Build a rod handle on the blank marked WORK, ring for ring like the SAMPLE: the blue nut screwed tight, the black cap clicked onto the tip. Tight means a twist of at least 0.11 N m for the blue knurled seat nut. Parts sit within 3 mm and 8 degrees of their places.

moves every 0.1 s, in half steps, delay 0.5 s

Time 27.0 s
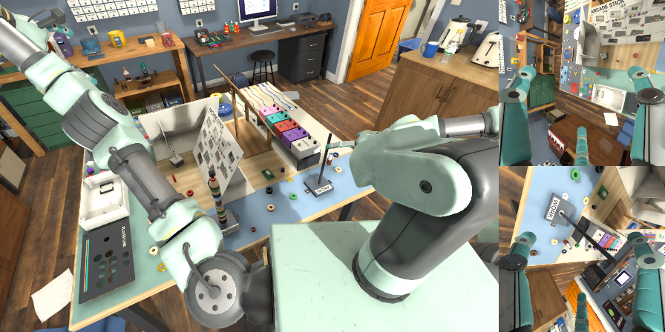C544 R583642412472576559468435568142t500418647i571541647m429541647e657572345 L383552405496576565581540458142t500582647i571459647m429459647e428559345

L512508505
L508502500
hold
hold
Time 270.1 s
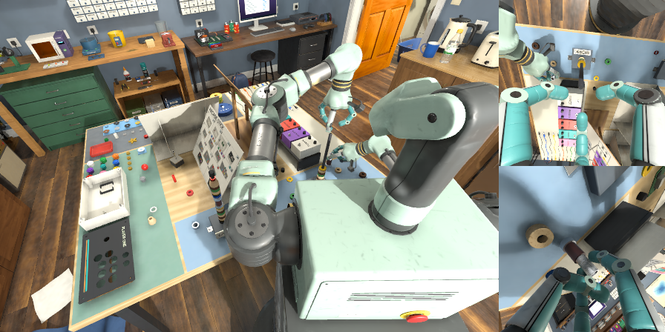C544 R592699465446571545446429546027t500528602i516509649m484509649e633660368 L570628432500600500451500413045t500531632i526485632m474485632e510584396

Ri494499498
hold
R500494496 L496496498
R502480496 L484492497
R506460496 L466488498
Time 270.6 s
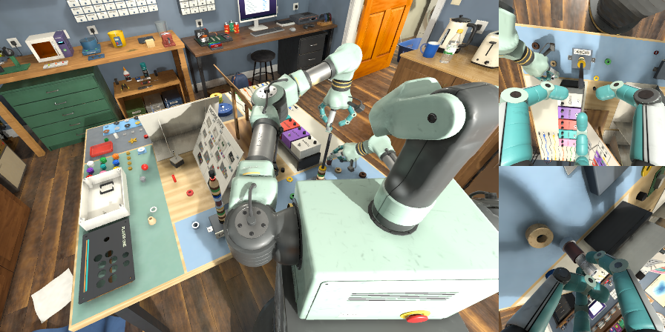C544 R592699465445571545446429545025t500528602i514507649m484508649e633660368 L570628432500600500451500413045t500531632i526485632m474485632e510584396

R521438491 L444482497e452500505
R543426483 L426476497e436496504
R571424476 L408470496e422494503
R590426468 L398466496
R604428464 L392464497
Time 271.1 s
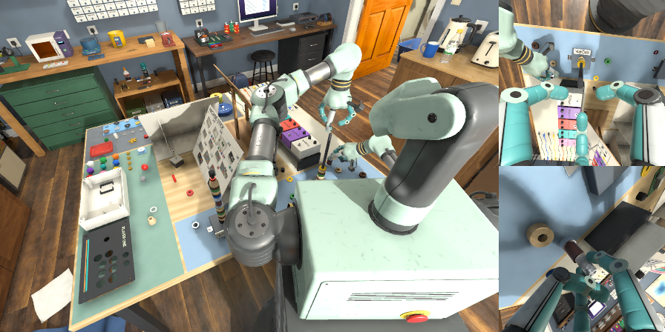C544 R593697465446571545446429546025t500528602i515507649m484507649e634660368 L568628432500600500451500413045t500531632i526485632m474485632e508583396

R610430461 L392464497
R612428461 L400468496
R612426463e567460478 L412472497
R610426463 L430476498
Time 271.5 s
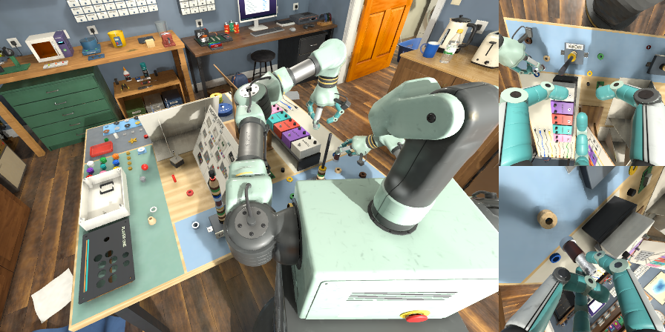C544 R601687463446571545446430546025t500528602i515507649m484507649e641657367 L556624432501600500451501413045t500531632i526485632m474485632e498582397

R610428463 L446482497
R610428463 L466488498
R608428463
R598434466
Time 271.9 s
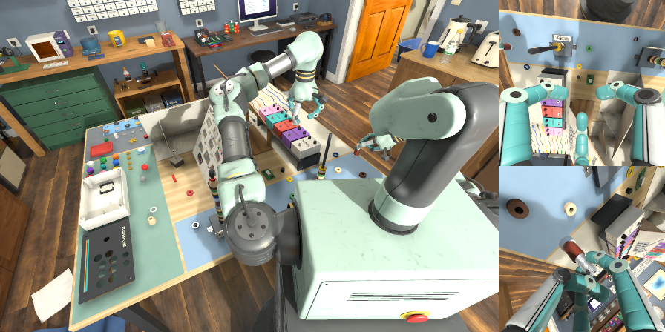C544 R620675456446571545446429546025t500528602i515507649m484507649e655652362 L538619432501600500451501413045t500531632i526485632m474485632e482579395

R586440471
R569454476
R551462481
R529476486
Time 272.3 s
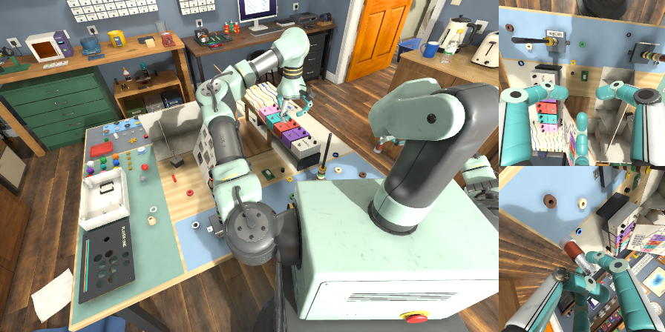C544 R639663451446571545446429546025t500528602i515507649m484507649e667644357 L530616432501600500451500413045t500531632i526485632m474485632e474577393

hold
hold
L498498496
hold
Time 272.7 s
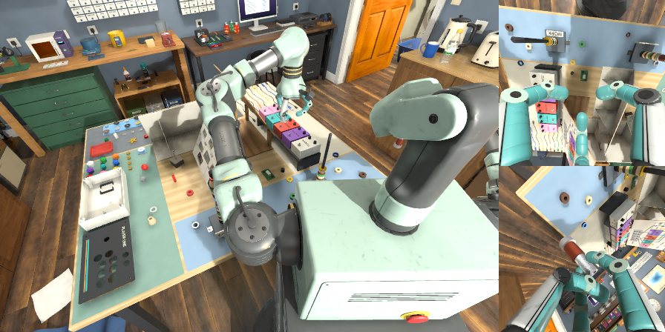C544 R654654446445571545446429545025t500528602i515507649m484507649e675635354 L530616432500600500451500413045t500531632i526485632m474485632e474576393

hold
B498504500
B494512500
B490522500
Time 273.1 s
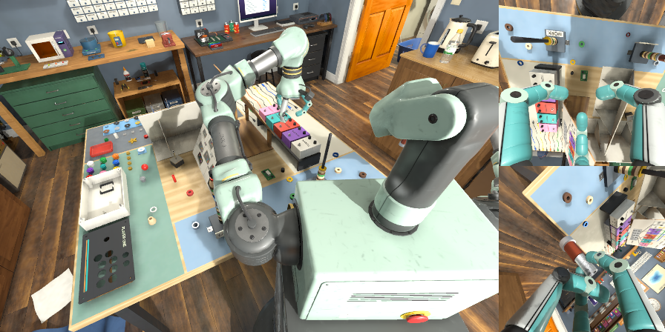C544 R657652445445571545446429546025t500528602i515507649m484507649e676633353 L530616432500600500451500413045t500531632i526485632m474485632e474576393

R490490493 B486531500
B482540500
B478547500
B475553500
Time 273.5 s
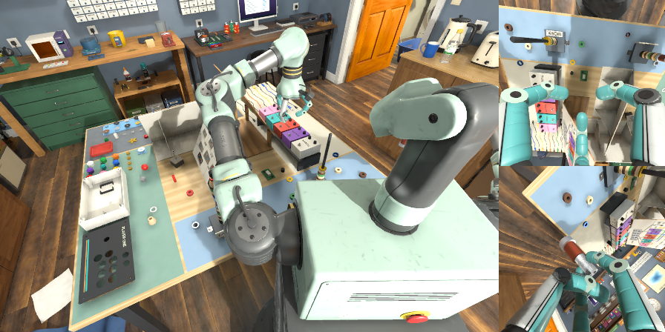C544 R657652445445571545446429546025t500528602i515507649m484507649e676633352 L529616432500600500451500413045t500531632i526485632m474485632e473576392

B473558500
B471561500
B471562501
B471563501
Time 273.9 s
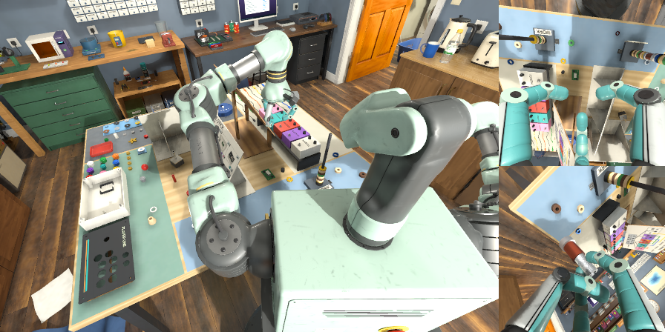C544 R642652438445571545446429546025t500528602i515507649m484507649e664633347 L514616425500600500451500413045t500531632i526485632m474485632e460576386

B471562500
B472559500
B475555500
B477550500
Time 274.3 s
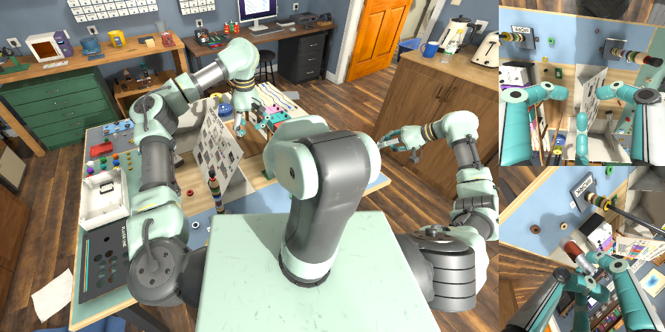C544 R614652425445571545446429545025t500528602i515507649m484507649e633633333 L486616412500600500451500413045t500531632i526485632m474485632e430576372

B480542500
B484534500
B488526500
B492516500
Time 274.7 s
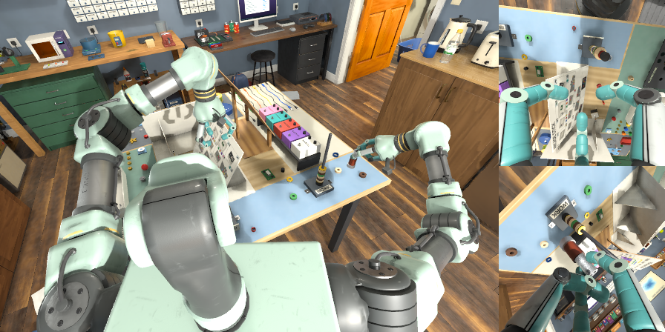C544 R591652415446571545446430545025t500528602i515507649m484507649e614633324 L463616402501600500451500413045t500531632i526485632m474485632e411576363

hold
hold
hold
hold
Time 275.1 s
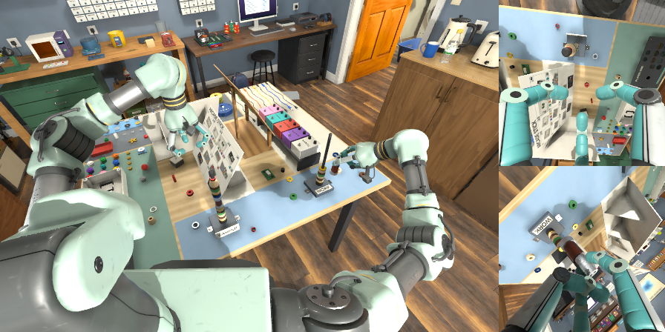C544 R572651406446571545445430545025t500528602i515507649m484507649e592633314 L445616393501600500451500413045t500531632i526485632m474485632e390577354

hold
hold
hold
hold
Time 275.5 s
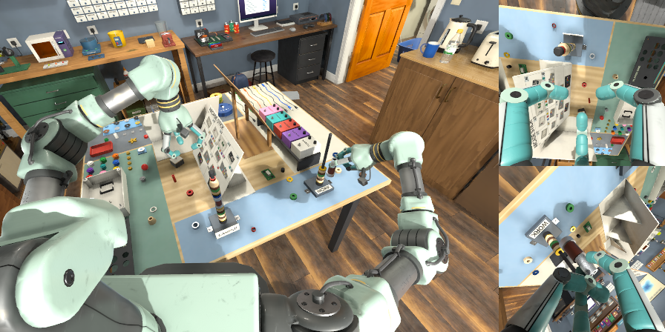C544 R572652406446571545446430546025t500528602i515507649m484507649e591633314 L444616393500600500451500413045t500531632i526485632m474485632e389577353

hold
hold
hold
hold
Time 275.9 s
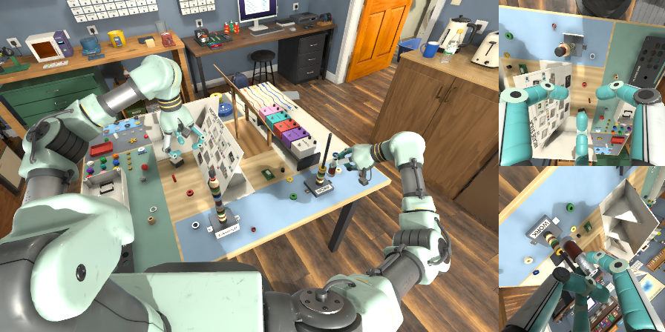C544 R571652406446571545446429545025t500528602i515507649m484507649e591633313 L444616392500600500451500413045t500531632i526485632m474485632e388576353

hold
R496476500500504500500 Lt500501501i499500500m501500500
R498454504500508500500 Lt500498500i496502499m504502499
R498426508500512500500 Lt500501500i499500500m501500500
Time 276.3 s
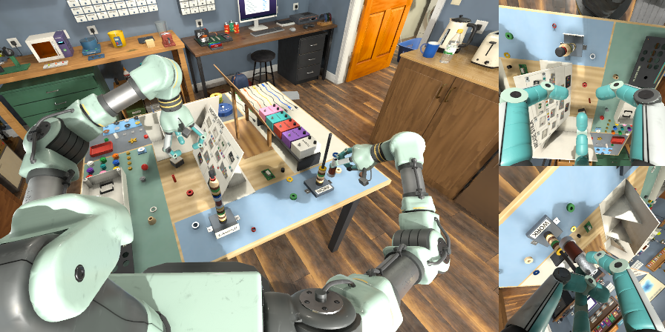C544 R572652406445571545446429546025t500528602i515507649m484507649e591633313 L445616393500600500451500413045t500531632i526485632m474485632e388576353

R499408510500516500500 Lt500498499i497502499m503502499
R497388514502520500500 Lt500499500i501499501m499500501
R495376522502524500500
R494378540502526500500
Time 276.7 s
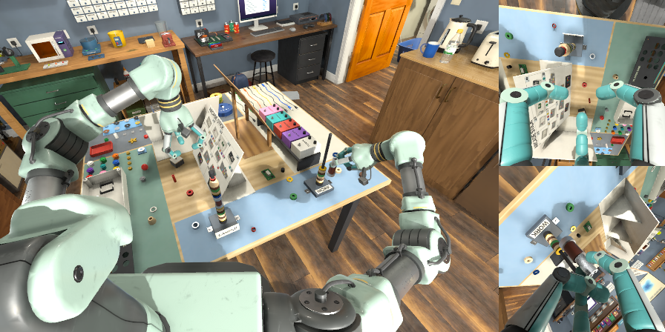C544 R572649406446571546447429547025t500528602i515507649m484507649e591632314 L444616393500600500451500413043t500531633i525486632m475485632e388576353

R494388559500528500500 Lm499499500
R493418575500526500500
R493446581500524500500
R494474568502518498500
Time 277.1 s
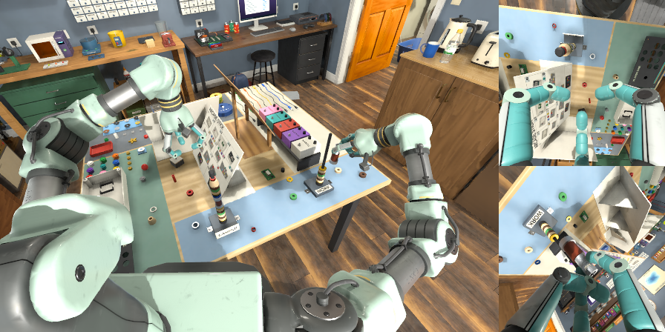C544 R572635409451571551451429551025t500528602i515507649m484507649e593626315 L444616393500600500451500413041t500529632i524486632m476486632e388576353

R495490548502512498500
R498498528502508498500
R497502514
R498504506
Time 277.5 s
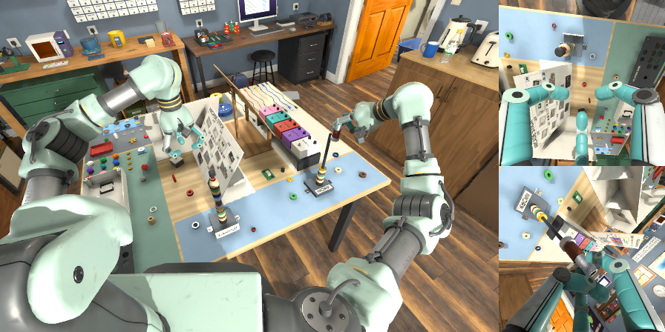C544 R571617421460571558461429559025t500528602i515507649m484507649e587613328 L444616393500600500451500413042t500529632i525485633m475485632e388576353

R496504502
R496502500
R496502498
R496502496
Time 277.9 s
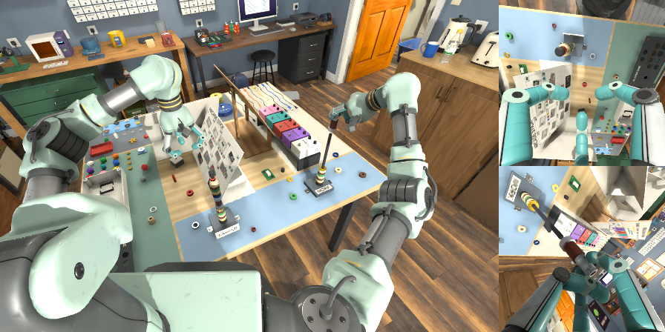C544 R571616429464571561463429561025t500528602i515507649m484507649e583610332 L444616393500600500451500413042t500529632i525485633m475485632e388576353

R498502496
R498502496
R498502496
hold
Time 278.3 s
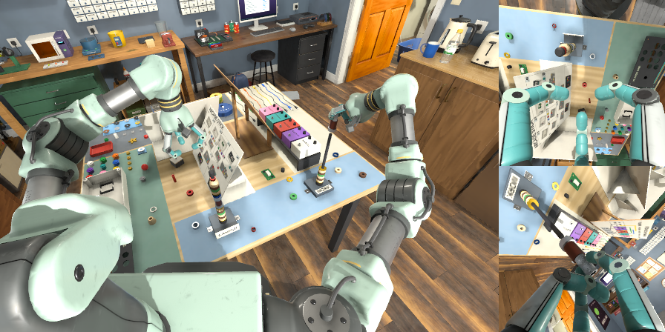C544 R571618430464571561464429561025t500528602i515507649m484507649e582611333 L444616393500600500451500413042t500529632i525485633m475485632e388576353

hold
hold
hold
hold
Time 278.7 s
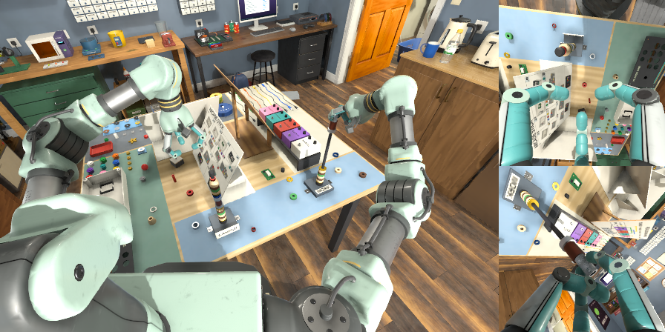C544 R571619430464571561464429561025t500528602i515507649m484507649e582612333 L444616393500600500451500413042t500529632i525485633m475485632e388576353

L500498496
R498496494
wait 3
R496504500498502500500
R494512502496502498500
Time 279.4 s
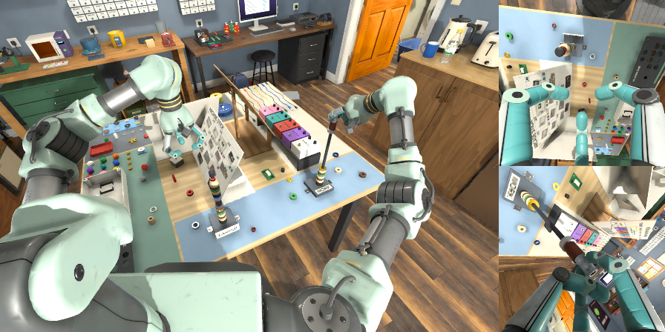C544 R571619430464571561464429561025t500528602i515507649m484507649e582612333 L444616393500600500451500413042t500529632i525485633m475485632e389576353

R494518502
R494520500
R496524498
R498528496
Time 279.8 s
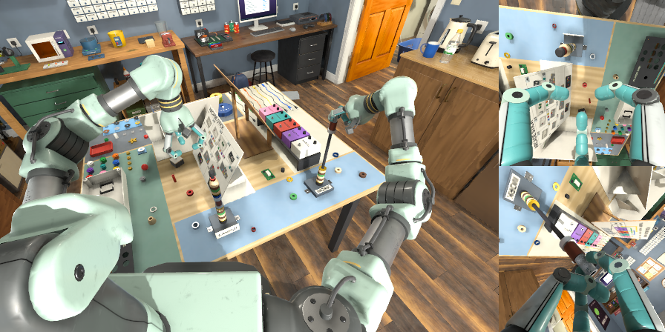C544 R571619429464571561464429561025t500528602i515507649m484507649e582612333 L445616392500600500451500413042t500529632i525485633m475485632e389576353

R498530496
R498534496
R496542496
R498550496
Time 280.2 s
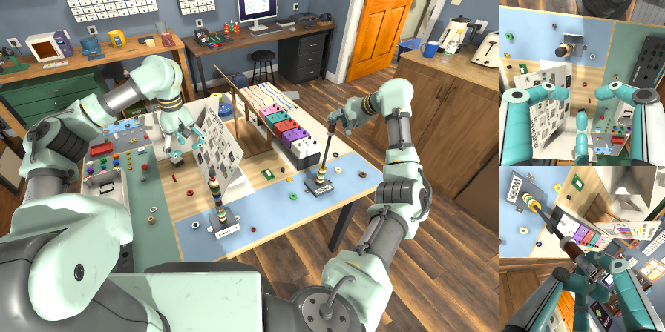C544 R571622430465572560464431562025t500528602i515507649m484507649e582613333 L445616393500600500451500413042t500529632i525485633m475485632e389576353

R498558496
R498564496e488542497
R496568496
R496570496
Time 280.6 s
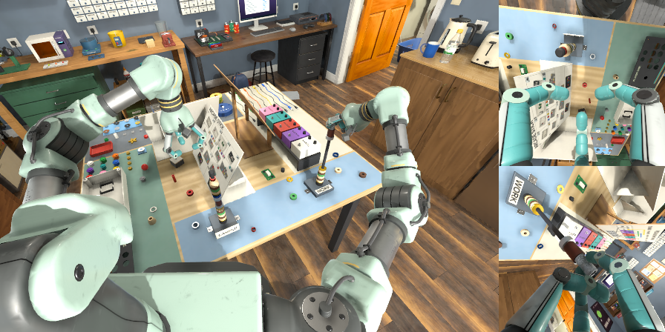C544 R571628430465572560464431562025t500528602i515507649m484507649e582616332 L445616392500600500451500413042t500529632i525485633m475485632e389576353

R496570496
R498570496
R496572496
R496570496
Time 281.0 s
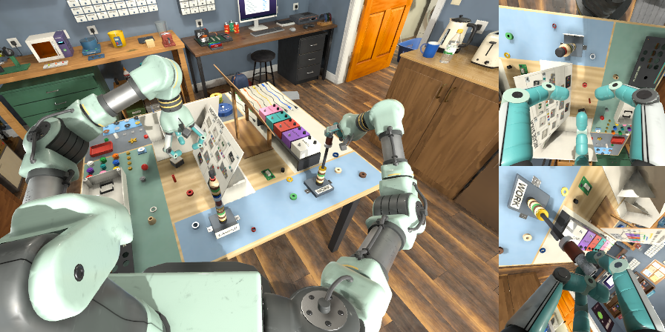C544 R571638430465572560464431562025t500528602i515507649m485507649e582622330 L445616392500600500451500413042t500529632i525485633m475485632e389576353

R496564496
R498554498
R498542498
R498530496
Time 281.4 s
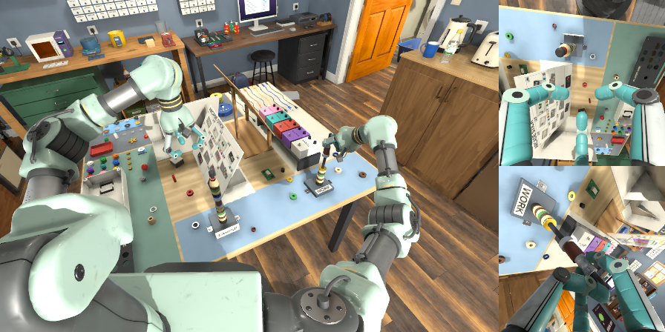C544 R571651430465572560464431562025t500528602i514507649m484507649e581630328 L445616392500600500451500413042t500529632i525485633m475485632e389576353

R496516496
hold
hold
hold
